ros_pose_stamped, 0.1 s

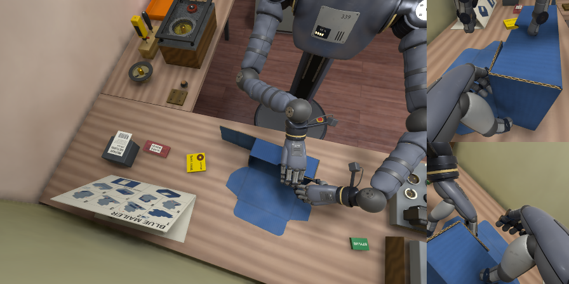R 621 64 178, 18 7 -98, 91 37 19, 78, tips 15 -2 124, 21 92 126, 4 91 125, -12 92 122, -28 92 108. L 608 132 71, -39 -34 -86, -61 79 -4, 55, tips 15 -13 124, 21 -86 125, 4 -81 125, -12 -81 122, -27 -83 110. Base. Camera 885 -24 929, -30 -27 -91, -44 89 -11
right_pose: {position: {x: 0.6212, y: 0.0644, z: 0.1777}, orientation: {x: 0.556, y: 0.826, z: 0.080, w: 0.053}}
right_gripper: {position: 0.0784}
right_thumb: {thumb_x: 0.0148, thumb_y: -0.0019, thumb_z: 0.1237}
right_index: {index_x: 0.0211, index_y: 0.0917, index_z: 0.1256}
right_middle: {middle_x: 0.0040, middle_y: 0.0913, middle_z: 0.1249}
right_ring: {ring_x: -0.0125, ring_y: 0.0923, ring_z: 0.1217}
right_little: {little_x: -0.0277, little_y: 0.0922, little_z: 0.1082}
left_pose: {position: {x: 0.6079, y: 0.1323, z: 0.0713}, orientation: {x: 0.307, y: -0.913, z: 0.103, w: 0.247}}
left_gripper: {position: 0.0553}
left_thumb: {thumb_x: 0.0148, thumb_y: -0.0134, thumb_z: 0.1245}
left_index: {index_x: 0.0210, index_y: -0.0865, index_z: 0.1249}
left_middle: {middle_x: 0.0039, middle_y: -0.0808, middle_z: 0.1254}
left_ring: {ring_x: -0.0123, ring_y: -0.0814, ring_z: 0.1216}
left_little: {little_x: -0.0274, little_y: -0.0830, little_z: 0.1096}
base: {forward: 0.0000, left: 0.0000, turn_left: 0.000}

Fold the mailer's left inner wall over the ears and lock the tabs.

right_pose: {position: {x: 0.6224, y: 0.0659, z: 0.1653}, orientation: {x: 0.558, y: 0.823, z: 0.086, w: 0.057}}
right_gripper: {position: 0.0636}
right_thumb: {thumb_x: 0.0217, thumb_y: 0.0042, thumb_z: 0.1247}
right_index: {index_x: 0.0211, index_y: 0.0919, index_z: 0.1256}
right_middle: {middle_x: 0.0041, middle_y: 0.0914, middle_z: 0.1249}
right_ring: {ring_x: -0.0124, ring_y: 0.0924, ring_z: 0.1217}
right_little: {little_x: -0.0273, little_y: 0.0927, little_z: 0.1080}
left_pose: {position: {x: 0.5989, y: 0.1303, z: 0.0594}, orientation: {x: 0.235, y: -0.930, z: 0.083, w: 0.269}}
left_gripper: {position: 0.0508}
left_thumb: {thumb_x: 0.0148, thumb_y: -0.0159, thumb_z: 0.1245}
left_index: {index_x: 0.0220, index_y: -0.0821, index_z: 0.1254}
left_middle: {middle_x: 0.0039, middle_y: -0.0793, middle_z: 0.1254}
left_ring: {ring_x: -0.0123, ring_y: -0.0784, ring_z: 0.1216}
left_little: {little_x: -0.0274, little_y: -0.0800, little_z: 0.1096}
base: {forward: 0.0000, left: 0.0000, turn_left: 0.001}
